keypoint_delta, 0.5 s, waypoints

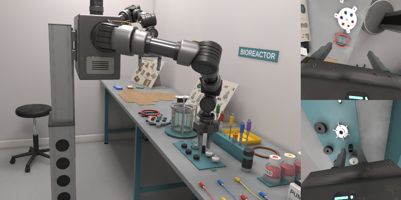R 273 511 1228, 0 100 0, 94 0 33, 31. L 5 228 1717, 0 100 0, -92 0 -40, 110. Base. Camera 552, 1 24 97, 100 -5 0

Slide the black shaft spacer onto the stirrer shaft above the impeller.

R500500500521501508476501492 L500500500 B500500500
